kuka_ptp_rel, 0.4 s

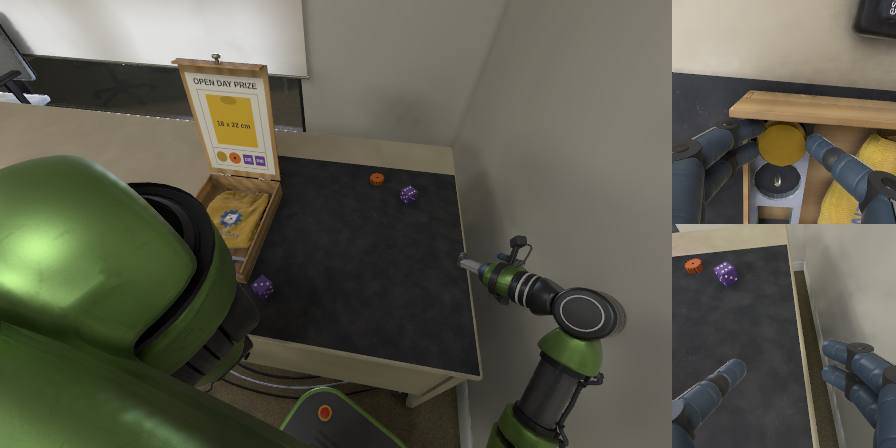R joints -8 8 126 52 -95 77, 563 -31 159, 69 33 -65, 43 -90 0, 62, tips 0 -40 145, 12 39 147, -12 39 147. L joints 85 12 115 35 -101 135, 182 663 52, 1 0 -100, 91 42 1, 34, tips 0 26 145, 12 -24 146, -12 -27 147. Torso joints 460. Base. Head 35 52. Camera 94 46 717, 50 36 -78, 58 -81 0

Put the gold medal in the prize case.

R: GRIP(62.1)
L: PTP_REL {A1 -0.37, A2 -0.04, A3 -0.19, A4 -0.78, A5 0.11, A6 0.45}
L: GRIP(19.2)
